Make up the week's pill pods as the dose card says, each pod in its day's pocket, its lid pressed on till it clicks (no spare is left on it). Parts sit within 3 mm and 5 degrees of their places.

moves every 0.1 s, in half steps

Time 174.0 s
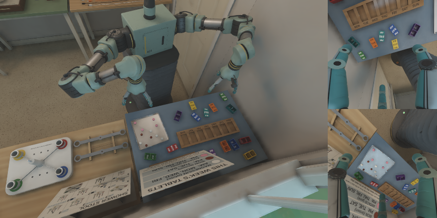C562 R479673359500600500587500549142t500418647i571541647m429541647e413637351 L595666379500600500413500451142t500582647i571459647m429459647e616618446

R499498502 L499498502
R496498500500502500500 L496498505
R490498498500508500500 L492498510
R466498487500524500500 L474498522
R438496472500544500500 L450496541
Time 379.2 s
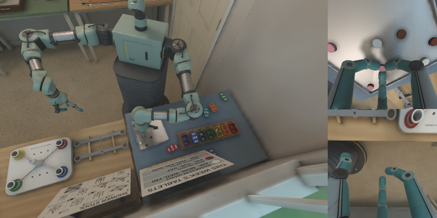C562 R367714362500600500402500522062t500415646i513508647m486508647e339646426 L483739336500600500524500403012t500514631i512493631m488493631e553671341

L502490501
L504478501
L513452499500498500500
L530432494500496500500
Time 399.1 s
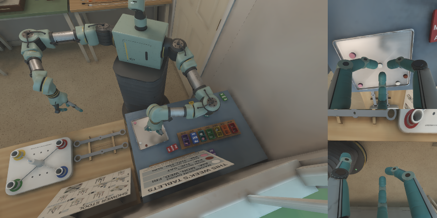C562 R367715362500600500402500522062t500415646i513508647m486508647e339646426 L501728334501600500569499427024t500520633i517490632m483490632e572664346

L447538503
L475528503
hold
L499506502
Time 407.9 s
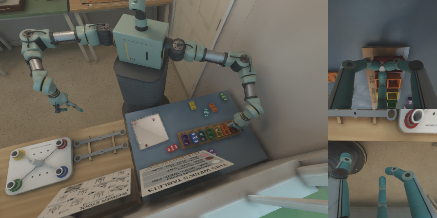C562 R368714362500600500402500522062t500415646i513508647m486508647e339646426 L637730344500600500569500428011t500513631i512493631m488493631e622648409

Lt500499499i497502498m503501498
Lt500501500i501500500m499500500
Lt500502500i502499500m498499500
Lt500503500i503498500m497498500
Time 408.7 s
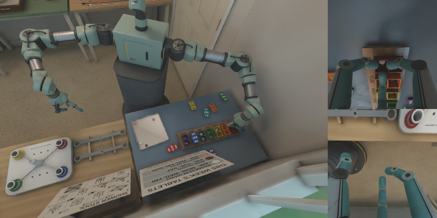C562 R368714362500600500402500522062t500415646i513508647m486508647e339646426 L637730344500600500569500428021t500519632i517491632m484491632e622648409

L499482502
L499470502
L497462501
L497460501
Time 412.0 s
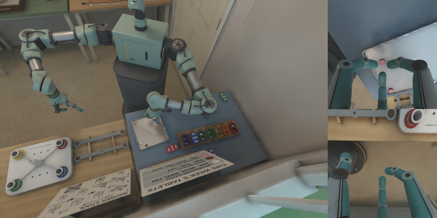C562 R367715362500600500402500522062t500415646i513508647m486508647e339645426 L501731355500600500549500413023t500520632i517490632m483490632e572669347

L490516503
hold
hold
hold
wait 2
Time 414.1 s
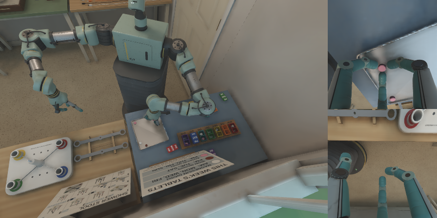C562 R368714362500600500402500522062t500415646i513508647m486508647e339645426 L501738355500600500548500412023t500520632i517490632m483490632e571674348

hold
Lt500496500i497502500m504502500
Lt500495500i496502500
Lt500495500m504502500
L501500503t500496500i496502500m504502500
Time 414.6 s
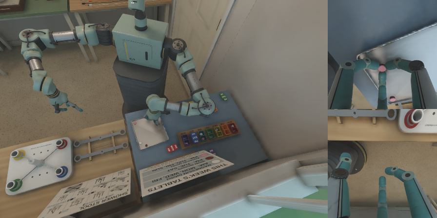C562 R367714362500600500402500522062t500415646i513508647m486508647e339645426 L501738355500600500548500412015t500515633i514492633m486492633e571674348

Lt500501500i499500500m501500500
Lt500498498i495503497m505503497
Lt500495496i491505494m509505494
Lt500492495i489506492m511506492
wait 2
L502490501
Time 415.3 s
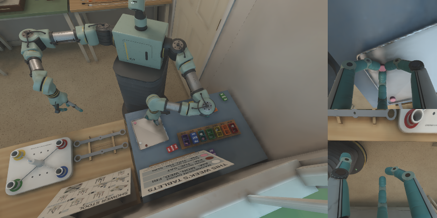C562 R368714362500600500402500522062t500415646i513508647m486508647e339645426 L501739355500600500548500412012t500514631i512493631m488493631e570674348

L504480500
L511454498
L526434493
L558430483
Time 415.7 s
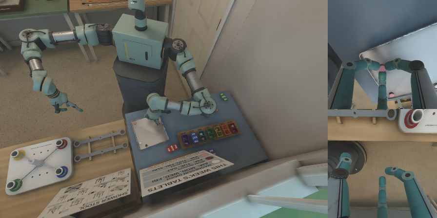C562 R367714362500600500402500522062t500415646i513508647m486508647e339645426 L502733355500600500548500412012t500514631i512493631m488493631e572671348

L592440473
L626462462
L650480454
L662492451
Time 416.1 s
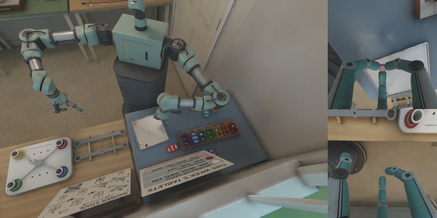C562 R368714362500600500402500522062t500415646i513508647m486508647e339645426 L519726349500600500548500412012t500514631i512493631m488493631e589663357

L669496449
L670498447
L670498447
L670498447
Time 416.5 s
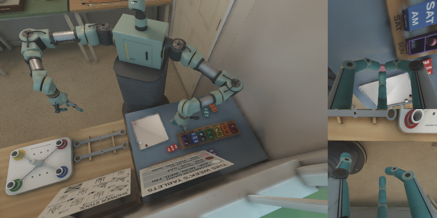C562 R368714362500600500402500522062t500415646i513508647m486508647e339645426 L546726341499600500548500412012t500514631i512493631m488493631e607657375

L669496449
L671496450
L669496449
L662498451
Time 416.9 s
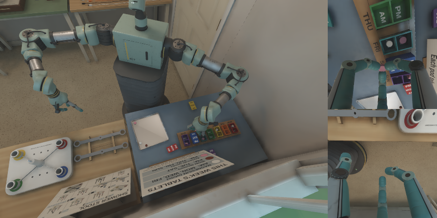C562 R368714362500600500402500522062t500415646i513508647m486508647e339645426 L570726334499600500548501412012t500514631i512493631m488493631e615654388

L648498454
L618500466
L585502474
L550502487
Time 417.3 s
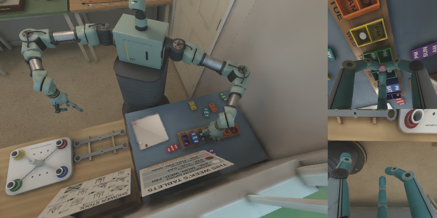C562 R368714362500600500402500522062t500415646i513508647m486508647e339645426 L594726326499600500548501412012t500514631i512493631m488493631e616653392

L524502494
hold
hold
hold
hold
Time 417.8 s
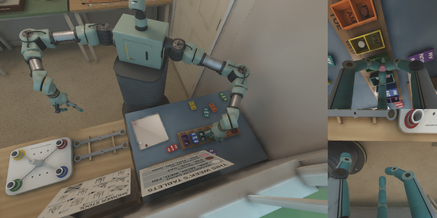C562 R368714362500600500402500522062t500415646i513508647m486508647e339645426 L597727325500600500548500412012t500514631i512493631m488493631e616653392

Li491506493m509506493
L497496503
hold
hold
L497496501
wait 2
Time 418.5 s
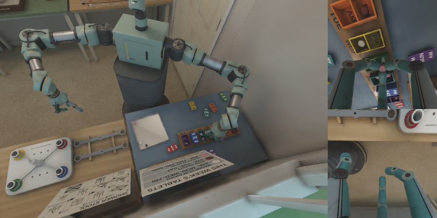C562 R368714362500600500402500522062t500415646i513508647m486508647e339645426 L596727325500600500548500412012t500514631i512493631m488493631e616653392

L499500502
L500504500
L499508502
L499512502
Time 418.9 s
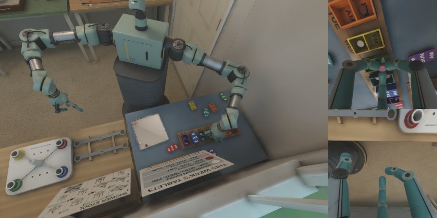C562 R368714362500600500402500522062t500415646i513508647m486508647e339645426 L596728325500600500548500412012t500514631i512493631m488493631e616653391

L499512502
L499510502
L499506502
hold
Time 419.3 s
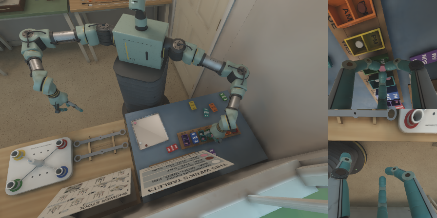C562 R368714362500600500402500522062t500415646i513508647m486508647e339645426 L596730325500600500548500412012t500514631i512493631m488493631e616654391

hold
hold
Lt500495497i493505495m507504495
Lt500498499i498502499m502502499
Lt500501500i501500500m499500500
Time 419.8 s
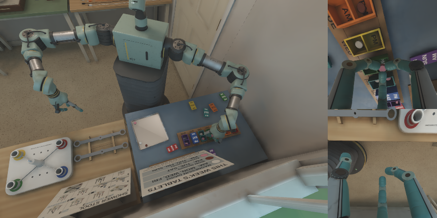C562 R368714362500600500402500522062t500415646i513508647m486508647e339645426 L596730325500600500548500412013t500515632i513493632m487493632e616654391

Lt500502500i502499500m498499500
Lt500503500i503498500m497498500
Lt500503500
hold
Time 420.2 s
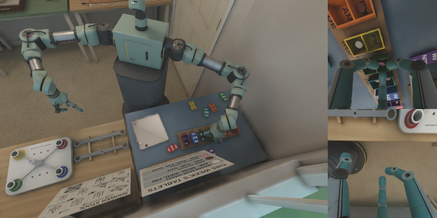C562 R368714362500600500402500522062t500415646i513508647m486508647e339645426 L596730325500600500548500412019t500518632i515492632m485492632e616654391

Lt500502500i502499500m498499500
L499496502i501499500m498499500
L499484502
L499470502t500501501m499499501
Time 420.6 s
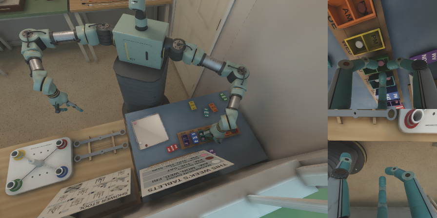C562 R368714362500600500402500522062t500415646i513508647m486508647e339645426 L596730325500600500548500412023t500520632i517491632m483491632e616654391

L499460502i501499501
L499460502
L499470502
hold
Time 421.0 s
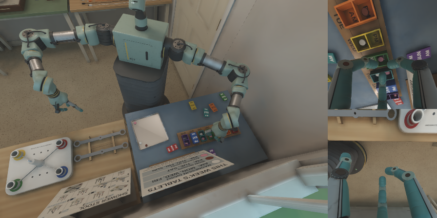C562 R368714362500600500402500522062t500415646i513508647m486508647e339645426 L596724325500600500548500412024t500520633i518490633m482490633e616653392

hold
hold
hold
Lt500524508
Lt500535511
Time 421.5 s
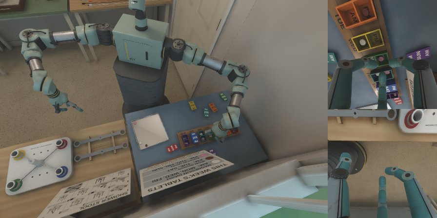C562 R368714362500600500402500522062t500415646i513508647m486508647e339645426 L596724325500600500548500412032t500532638i518490633m482490633e617652392

Lt500534509
Lt500527505
Lt500517503
hold
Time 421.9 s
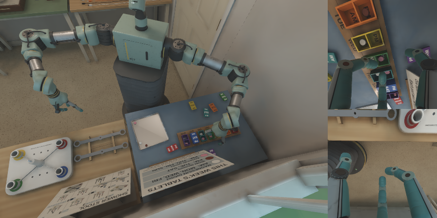C562 R368714362500600500402500522062t500415646i513508647m486508647e339645426 L596724325500600500548500412054t500565646i518490633m482490633e617652392

hold
Lt500502500
Lt500502500
Lt500504500
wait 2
L496498511t500501500
L489498524
L474498550
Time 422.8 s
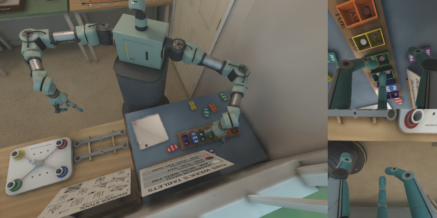C562 R368714362500600500402500522062t500415646i513508647m486508647e339645426 L596724326500600500548500412059t500572647i518490633m482490633e617652393

L461498575
L455500585
L457502580
L470502557
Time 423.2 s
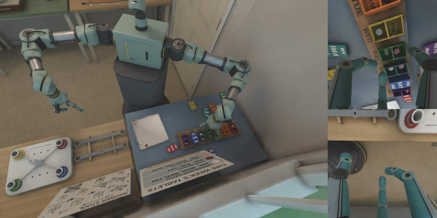C562 R368714362500600500402500522062t500415646i513508647m486508647e339645426 L590724337500600499548499412059t500572647i518490633m482490633e620650400

L483504532
L492512514
L498522506
L499526504
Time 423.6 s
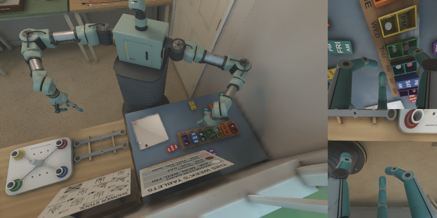C562 R368714362500600500402500522062t500415646i513508647m486508647e339645426 L587726341500600500548500412059t500572647i518490633m482490633e620650402

L499526502
L499518502
L499512502
L503506499
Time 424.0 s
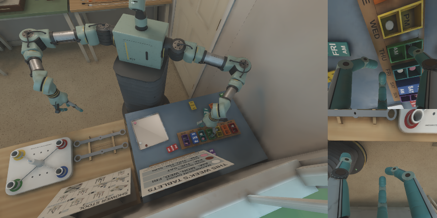C562 R368714362500600500402500522062t500415646i513508647m486508647e339645426 L587730341500600500548500412059t500572647i518490633m482490633e620651401

L506502496
L507500494
L507498494t500501500
L503496497
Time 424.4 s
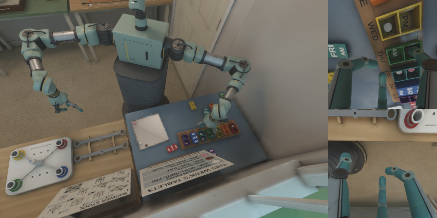C562 R368714362500600500402500522062t500415646i513508647m486508647e339645426 L588730340500600500548500412059t500573647i518490633m482490633e620651400

L501494498
L499488502
L499480502t500498500
L499466502t500499500
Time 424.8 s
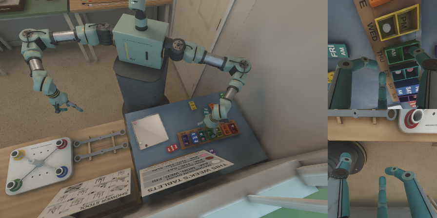C562 R368714362500600500402500522062t500415646i513508647m486508647e339645426 L588730340500600500548500412060t500573646i518490633m482490633e620651400

L499456502
L499454502
L501460503
hold
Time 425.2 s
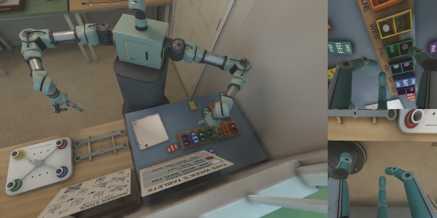C562 R368714362500600500402500522062t500415646i513508647m486508647e339645426 L588723340500600500548500412059t500572647i518490633m482490633e620650402

L499484502
hold
L499496502
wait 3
L499502504
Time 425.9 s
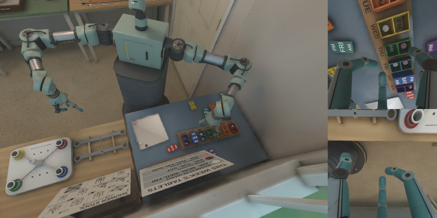C562 R368714362500600500402500522062t500415646i513508647m486508647e339645426 L589721340500600500548500412059t500572646i518490633m482490633e620650402

L499506504
L496512505
L496516505
L497514503
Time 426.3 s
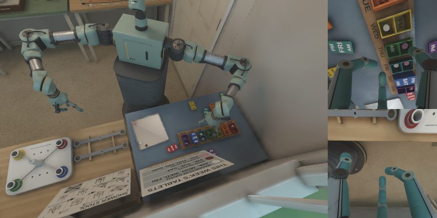C562 R368714362500600500402500522062t500415646i513508647m486508647e339645426 L588723340500600500548500412059t500572646i518490633m482490633e620650402

L499510504
L499514502
L499522502
L499526502
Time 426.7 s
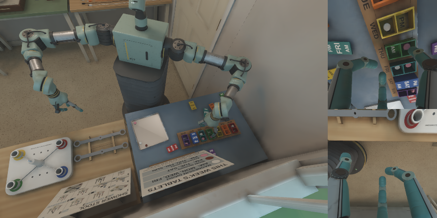C562 R368714362500600500402500522062t500415646i513508647m486508647e339645426 L588726340500600500548500412059t500572646i518490633m482490633e620650401

L501526503
L501520503
hold
L499506504
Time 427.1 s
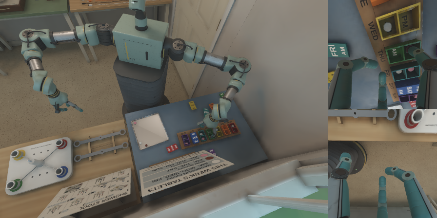C562 R368714362500600500402500522062t500415646i513508647m486508647e339645426 L588730340500600500548500412059t500572646i518490633m482490633e620651400

L498502506
L497500507
hold
L499496504t500499501
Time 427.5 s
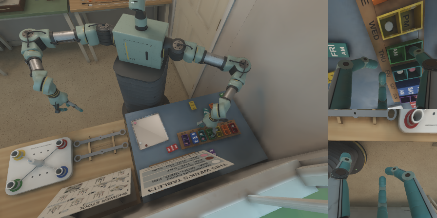C562 R368714362500600500402500522062t500415646i513508647m486508647e339645426 L588730341500600500548500412060t500573646i518490633m482490633e620651401

L499494502t500498501
L499488502t500497501
L499480502t500496501
L499466502t500499500
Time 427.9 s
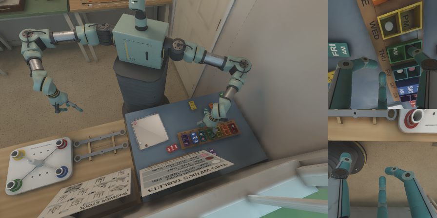C562 R368714362500600500402500522062t500415646i513508647m486508647e339645426 L588729341500600500548500412058t500571647i518490633m482490633e620651401

L499456502t500501500
L499456502t500502499
L499460502
L499474502
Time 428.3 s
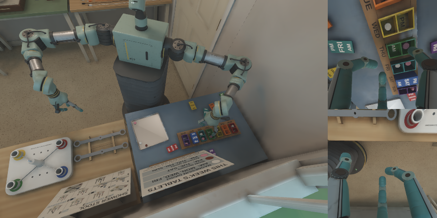C562 R368714362500600500402500522062t500415646i513508647m486508647e339645426 L588723341500600500548500412059t500572647i518490633m482490633e620649402

L499484502t500501500
hold
hold
hold
L507498505
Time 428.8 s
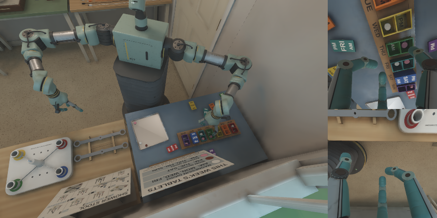C562 R368714362500600500402500522062t500415646i513508647m486508647e339645426 L588721341500600500548500412060t500573647i518490633m482490633e620649403

L517500511
L546502524
L579504539
L616504555
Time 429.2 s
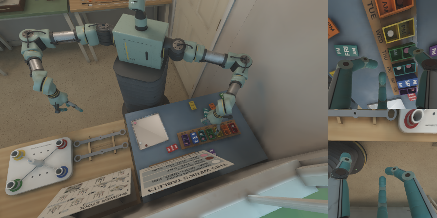C562 R368714362500600500402500522062t500415646i513508647m486508647e339645426 L593722344500600500548500412060t500573647i518490633m482490633e621648407

L643506568e515474589
L656506574
L652508573
L627506561
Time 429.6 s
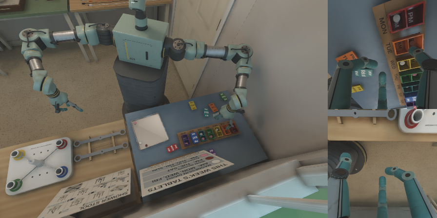C562 R368714362500600500402500522062t500415646i513508647m486508647e339645426 L616723355499600500548500412060t500573647i518490633m482490633e623643422

L594506546
L556504528
L528504515
L510512508
